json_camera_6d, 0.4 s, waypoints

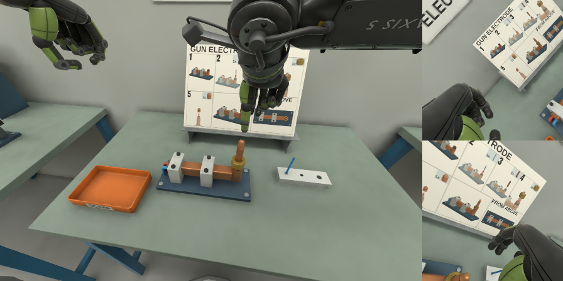R 91 -52 364, 1 76 65, 47 -58 67, 58, tips 15 10 124, 24 83 125, 6 83 125, -10 40 66, -21 39 60. L -240 -141 308, -1 75 66, -39 61 -69, 9, tips 18 -29 107, 18 -63 108, 7 -44 74, -10 -40 66, -21 -39 60. Base. Head 9 41. Camera 1310, 0 -75 -66
{"right": {"position": [0.091, -0.052, 0.364], "rotation": [-0.884, -0.301, 0.358, 0.467, -0.581, 0.666], "gripper": 0.058, "thumb": [0.015, 0.010, 0.124], "index": [0.024, 0.083, 0.125], "middle": [0.006, 0.083, 0.125], "ring": [-0.010, 0.040, 0.066], "little": [-0.021, 0.039, 0.060]}, "left": {"position": [-0.240, -0.141, 0.308], "rotation": [0.920, 0.264, -0.290, -0.392, 0.608, -0.691], "gripper": 0.009, "thumb": [0.018, -0.029, 0.107], "index": [0.018, -0.063, 0.108], "middle": [0.007, -0.044, 0.074], "ring": [-0.010, -0.040, 0.066], "little": [-0.021, -0.039, 0.060]}, "base": [0.000, 0.000, 0.000], "head": [0.151, 0.721]}

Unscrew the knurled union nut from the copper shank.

{"right": {"position": [0.083, -0.049, 0.366], "rotation": [-0.885, -0.304, 0.354, 0.466, -0.581, 0.667], "gripper": 0.058, "thumb": [0.015, 0.010, 0.124], "index": [0.023, 0.083, 0.125], "middle": [0.006, 0.084, 0.125], "ring": [-0.010, 0.040, 0.066], "little": [-0.021, 0.039, 0.060]}, "left": {"position": [-0.240, -0.141, 0.308], "rotation": [0.920, 0.264, -0.289, -0.391, 0.609, -0.690], "gripper": 0.009, "thumb": [0.017, -0.029, 0.106], "index": [0.018, -0.064, 0.108], "middle": [0.006, -0.044, 0.074], "ring": [-0.010, -0.040, 0.066], "little": [-0.020, -0.039, 0.060]}, "base": [0.001, -0.001, 0.001], "head": [0.148, 0.719]}
